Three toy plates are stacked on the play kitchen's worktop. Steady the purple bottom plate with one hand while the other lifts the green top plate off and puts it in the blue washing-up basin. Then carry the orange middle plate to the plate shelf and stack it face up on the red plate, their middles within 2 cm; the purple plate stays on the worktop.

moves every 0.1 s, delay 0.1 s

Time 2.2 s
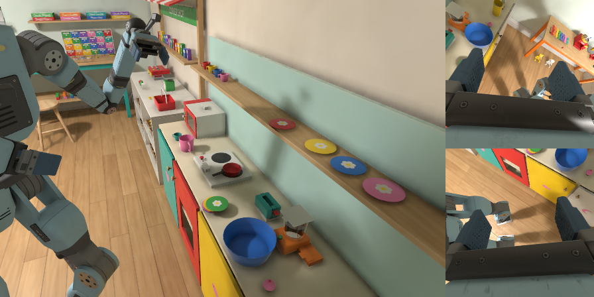C530 R412573363531562572591503459094e347617281 L440556498546544423424475440094e366618554

hold
R500501500 L500501500
R500503500e500503500 L500503500e500503500
R500506500e501507500 L500507500e500507500
R500509500e501510500 L500510500e501510500
R500513500e501513500 L500512500e501513500
R500516500e500516500 L500515500e501515501
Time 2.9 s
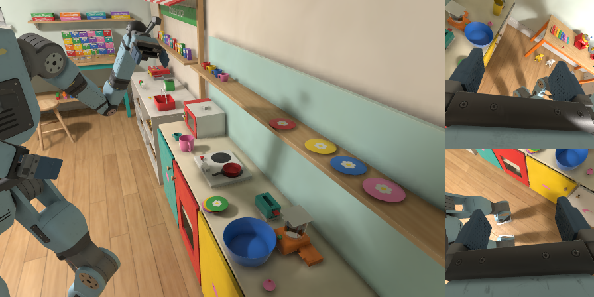C530 R412577363531562572591503459094e347621281 L440559498546544423424475440094e366622554

R500518500e500519500 L500518500e500518501
R500521500e499520500 L500522500e499521499
R500524500e497522500 L500524500e497523498
R500525500e496522500 L500525500e497523497
R500522500e499521500 L500522500e499521499
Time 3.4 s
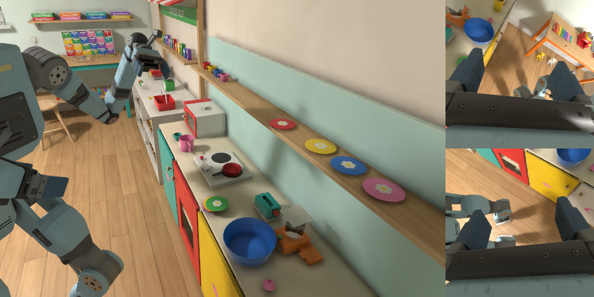C530 R412589363531561573591503459094e346633281 L440571498546544423424475440094e365634553

R500520500e500520500 L500520500e500520500
R500520500e500520500 L500520500e500519500
R500520500e500520500 L500520500e500519500
R500520500e500520500 L500520500e500520500
R500519500e501519500 L500518500e501519501
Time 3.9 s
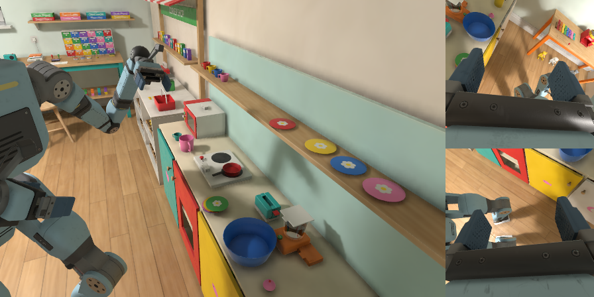C530 R412600363531562572591503459094e346644281 L440583498546544423424475440094e365646553

R500520500e501520500 L500519500e501519501
R500521500e500521500 L500521500e500521500
R500520500e501520500 L500520500e501520500
R500520500e500520500 L500520500e500520500
R500520500e500520500 L500520500e500520500
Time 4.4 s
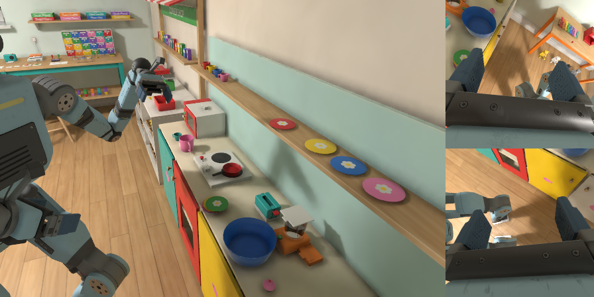C530 R412612363531562572591503459094e346656281 L440594498546544423424475440094e365657553

R500519500e501520500 L500520500e500520500
R500520500e500520500 L500521500e500520500
R500521500e500520500 L500521500e500520500
R500520500e500520500 L500519500e501520501
R500521500e500520500 L500520500e500520500
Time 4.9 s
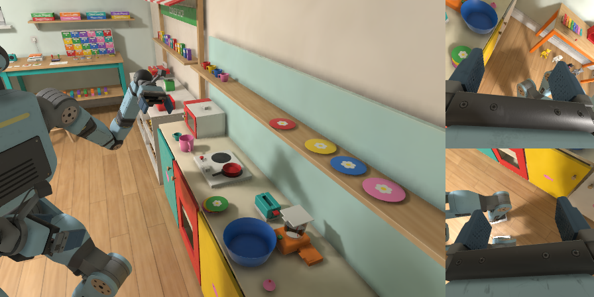C530 R412623363531562572591503459094e346667281 L440606498546544423424475440094e365668553

R500520500e500520500 L500521500e500520500
R500519500e501520500 L500520500e501520500
R500520500e500520500 L500520500e500520500
R500521500e500520500 L500520500e500520500
R500521500e500521500 L500521500e500521500
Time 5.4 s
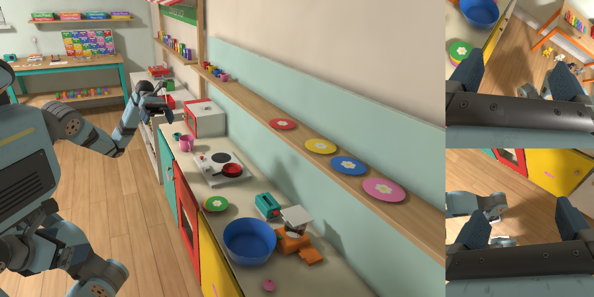C530 R412635363531562572591503459094e346679281 L440617498546544423424475440094e365680553

R500520500e501520500 L500520500e501520501
R500520500e501520500 L500520500e501520501
R500522500e499522500 L500522500e499522499
R500520500e500521501 L500520500e500520500
R500519500e501519500 L500519500e501519501
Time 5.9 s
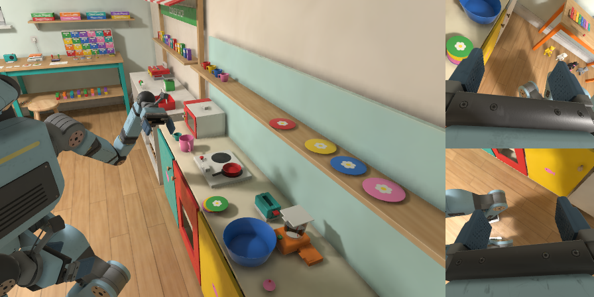C530 R412647363531562572591503459094e346690281 L440629498546544423424475440094e365692553

R500520500e500520500 L500520501e500520500
R500520500e500520500 L500520500e500520500
R500520500e500520500 L500520500e500520500
R500521500e499521500 L500521500e500521500
R500521500e500521500 L500521500e500521500
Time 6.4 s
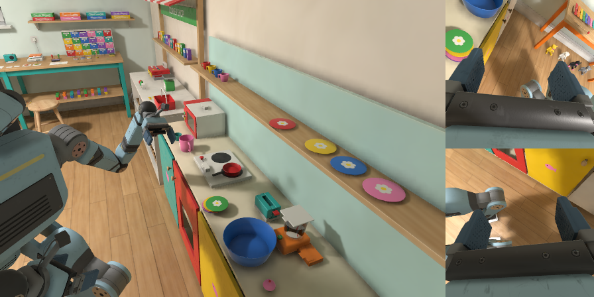C530 R412658363531562573591503459094e346702281 L440640498546544423424475440094e365703553

R500521500e500521500 L500521500e500521500
R500521500e500521500 L500521500e500521500
R500519500e501520500 L500519500e501520501
R500517500e503518500 L500517500e503518502
R500514500e504516500 L500514500e504515503
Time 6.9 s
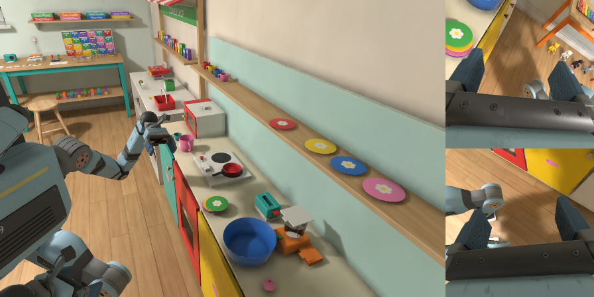C530 R412669363531562572591503459094e347713281 L440651498546544423424475440094e365714553

R500510500e503512500 L500510500e503511502
R500507500e501507500 L500507500e501507500
R500504500e499504500 L500504500e499504499
hold
hold
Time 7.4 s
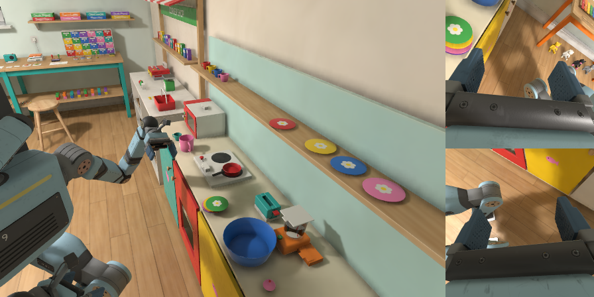C530 R412673363531562572591503459094e347717281 L440655498546544423424475440094e366718554

R499501500504498500500 L504495498499503503500
R497501499508495501500 L509488495497506506500
R495501499511492502500 L513481491496508508500
R495501499514491502500 L517477489494509510500
R495501500515490503500 L520474486493509511500
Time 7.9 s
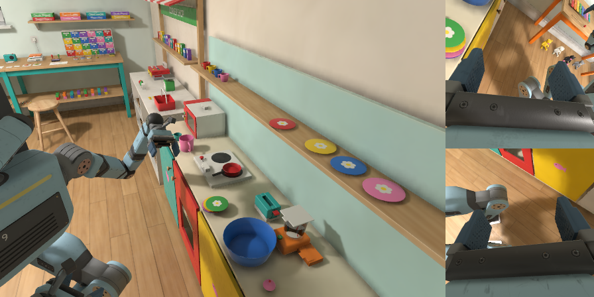C530 R410673362523551583594509468094e342722283 L444649495533544417421465450094e377707560

R495501500515490503500 L522473483492508511500
R496500501515491504500 L525473480491507511500
R497499501515491505500 L527475477489505511500
R498499502515491506500 L529478475488502511500
R498499502514491507500e498514520 L529481474487499511500e517465508
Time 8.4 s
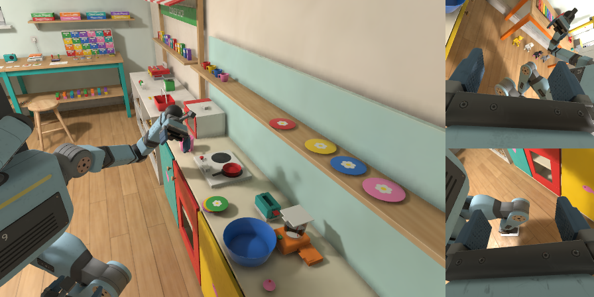C530 R408673363504526597597523490094e338730292 L458634484513534407426440468094e393686567

R499499503514491508500 L528485474487496510500
R501499504514492509500 L527489474487494509500
R502499505513492509500 L525493476487493508500
R502498506513492510500 L523497478487492508500
R504498507513493511500 L522500480488492508500
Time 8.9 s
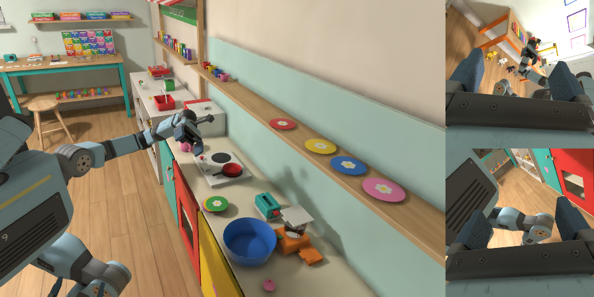C530 R408672365485498599591538514094e339736303 L473628470516514402442421479094e399672569

R506498507512494512500 L520502481488491508500
R507498509511494513500 L519504483488490508500
R508498510510494514500 L518506485489490508500
R509498511510494514500 L516509487490490508500
R511497513510495514500 L514510489490490508500
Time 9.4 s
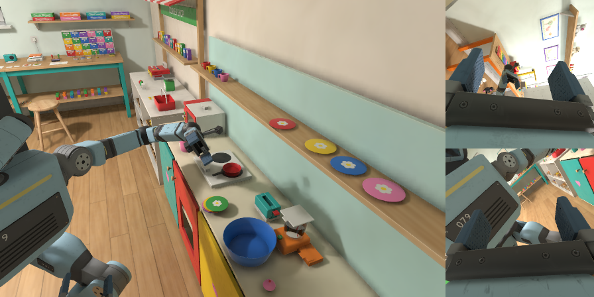C530 R412671369477472593577554535094e340740313 L484630460532497405459410489094e402666569

R513497514508496515500 L514512491490490509500
R514498515507496516500 L514514493491489510500
R515498516507497517500 L512515495492489510500
R517498518507498517500e504500505 L510516497492490509500
R518499520505498517500e505498501 L510517500493490510500
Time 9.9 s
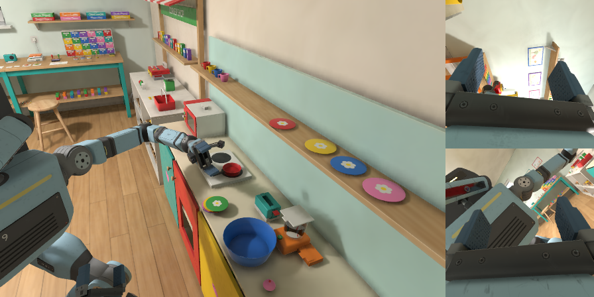C530 R420669378482451585555567550094e343741320 L491637456552489415477403499094e403661569

R520500521504498518500e507497499 L509518502494490510500
R520499522504499518500e508495496 L506517504495491509500
R522501523503500518500e510494493 L506519506496491510500
R524502525501501518500e512492494 L506521509497490511500
R525502526500502518500e512494500 L505522512497490512500
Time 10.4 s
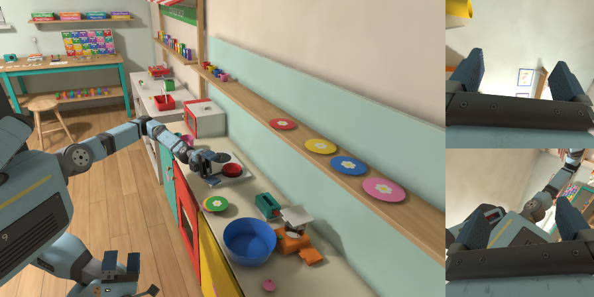C530 R431669390499441581528577557094e348738319 L496647458569492428496400507094e402652571

R525502527500503518500e513493502 L504524514498490512500
R526503529499503518500e518489495 L503525517499490513500
R528505530497504518500e520487496 L502525519500490513500
R529507531496505518500e521487501 L501526520500490513500
R530509533495506517500e523485502 L500525521501490513500
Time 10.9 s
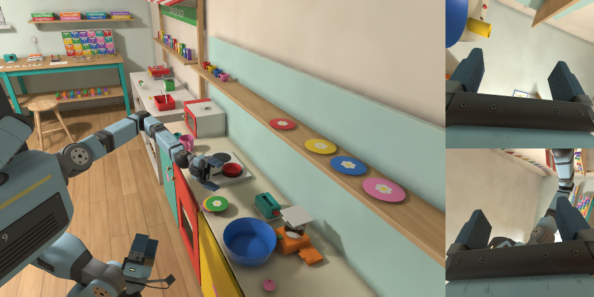C530 R446671407523447581503584554094e358732319 L498661467581509443518402511094e399646573

R531510535494508516500e527481501 L499524523503491513500
R531512536492509514500 L498524525504491513500
R531514536491509513500 L498524526504491514500
R529515534490509511500 L498524527504491514500
R526515531489509508500 L497523528505491513500
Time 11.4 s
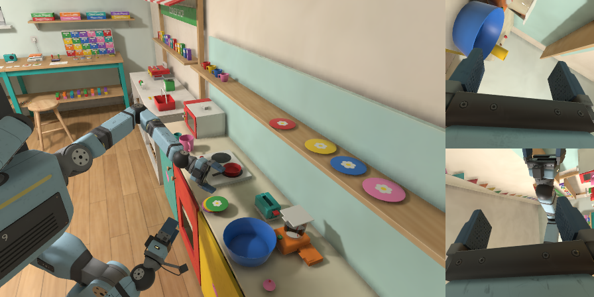C530 R464678426548467581485588544094e375719321 L497675481585534459541409511094e394636574

R520513525490508505500 L496522529506491512500
R516512519491506502500 L495521529507492513500
R514512518491506501500 L494521529508492513500
R515513519491506500500 L494520529508492513500
R517517523488507499500 L494520530508492512500
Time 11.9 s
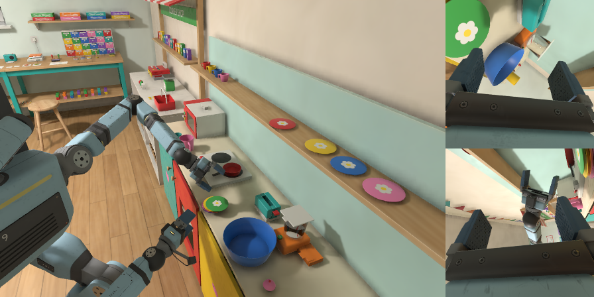C530 R474685439560484578485594531094e388704324 L495687497579558479560421508094e391624573

R518521525486508497500 L495519531508492512500
R517522524485507494500 L494518531508493512500e501485495
R515522522485506493500 L493517529509493512500
R511518517487505494500 L494514525508494510500
R507513512491503495500 L496510518505496507500
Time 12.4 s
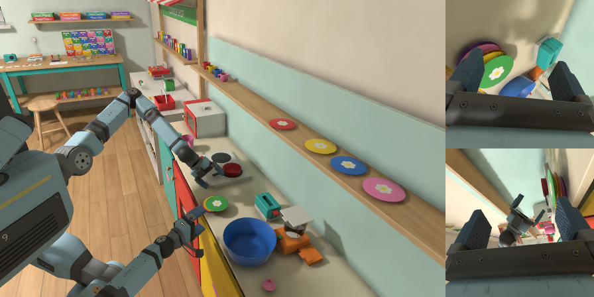C530 R483697452569498572496600506094e397692336 L491697514565576500576435506094e392616570

R503507506495501497500 L498505510503498503500
hold
hold
hold
L508505497500503500500
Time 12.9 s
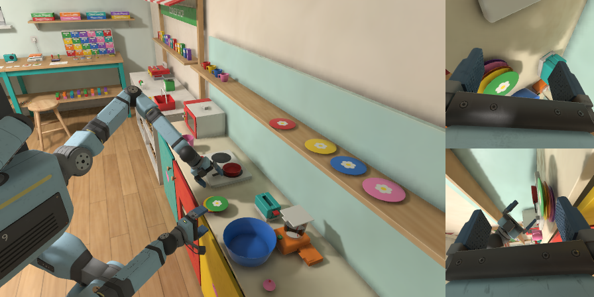C530 R484699454570500571500600500094e397691338 L491699518562579504578438506094e392615570

L517511494500507500500
R501501500 L522516493500509501500
L524516492500510500500
L525516491500511499500
L523516491500510500500
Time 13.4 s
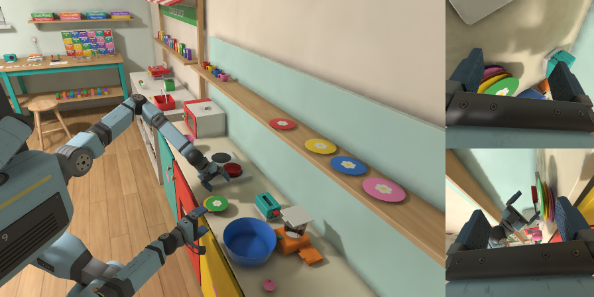C530 R484699454570500571500600500094e397691338 L501706514561579495579439494094e399634571

L515511490500506500500
L507505488500503499500
L502501487500502499500
L499501487
L498500486
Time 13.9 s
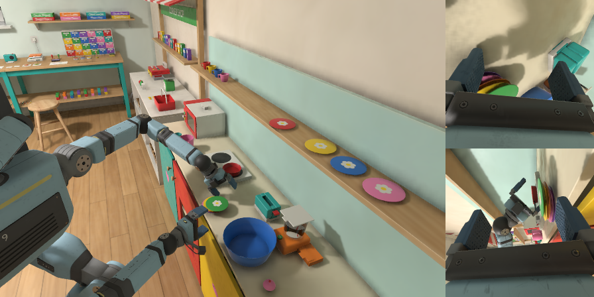C530 R484699454570500571500600500094e397691338 L507710508561579489578438486094e400656572

L497500485
L498500486
L498501487
L498501487
L496500488
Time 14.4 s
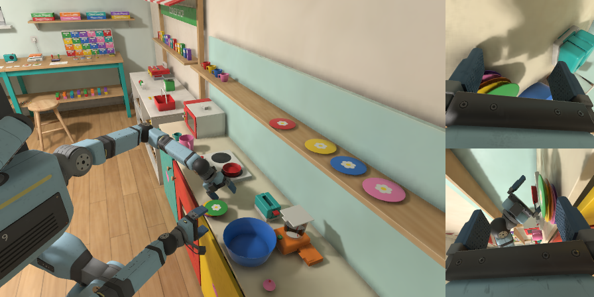C530 R484699454570500571500600500094e397691338 L505710500561579490577438486094e401666569

L489498495
L480497502
L473495504
L470494503e497413502
L467495496500500501500e497436497
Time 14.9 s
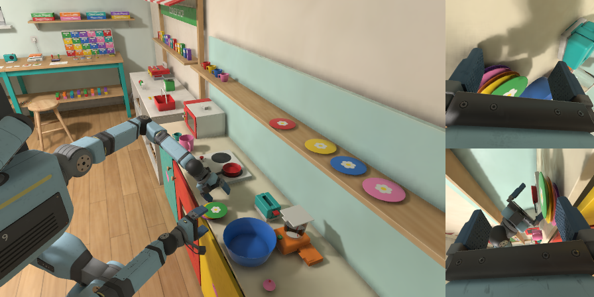C530 R484699454570500571500600500094e397691338 L495709499561578490577438486094e400639572

Re502497499 L465498486500500503500e497470498
L467502475500500504500e500502500
L473502468500500504500
L479502470501500504500
L485503477501500503500
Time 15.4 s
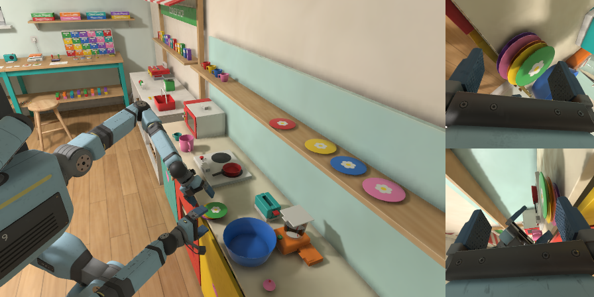C530 R484699454570500571500600500094e397690338 L478708487557582490580442486094e400643572

L491502486
L496500494
hold
hold
hold
